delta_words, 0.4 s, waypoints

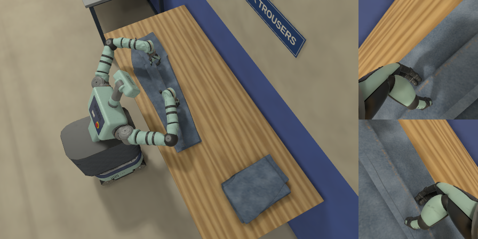R -93 1679 936, -32 92 -22, 77 39 51, 40, tips 13 13 104, 18 66 105, 4 66 105. L -235 1680 1312, -35 92 -17, -83 -39 -40, 40, tips 13 -13 105, 18 -65 105, 3 -66 105. Base. Camera 1710, -2 90 45, 100 3 0

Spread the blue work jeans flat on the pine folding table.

R left 18 down 1 near 12 tipaway 0 open 1t500500500i500499500m500500500 L left 20 down 2 near 10 tipaway 0 close 1t500500500i500500500m500500500 B500500500
